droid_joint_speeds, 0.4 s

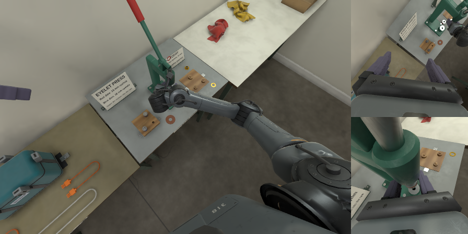R joints 38 26 -52 102 -34 -105 -64, 576 -197 163, 60 -53 -60, -67 -75 -1, 46. L joints 136 45 -117 91 -70 33 -85, 571 250 470, 29 -31 -91, -72 -69 1, 94. Torso joints 463. Base. Camera 209 -26 750, 32 -17 -93, -48 -88 0

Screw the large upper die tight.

[0.01, -0.10, 0.02, -0.10, 0.04, -0.15, 0.04, 0.91, 0.00, 0.00, 0.00, 0.00, 0.00, 0.00, 0.00, 0.00, 0.000, 0.000, 0.000, 0.000]
